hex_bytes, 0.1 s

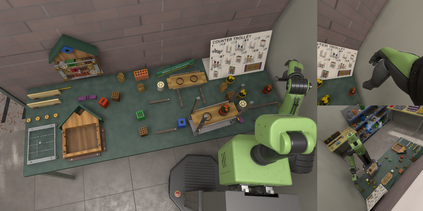R 633 943 574, 12 94 33, 45 -35 82, 66, tips 13 7 124, 21 88 126, 4 88 126, -10 36 60. Base. Camera 1381, -1 92 38, 100 1 0

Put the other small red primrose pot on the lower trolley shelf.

80581882E81A7F67FA4878177E680381881480181A80A80080081B827800800800
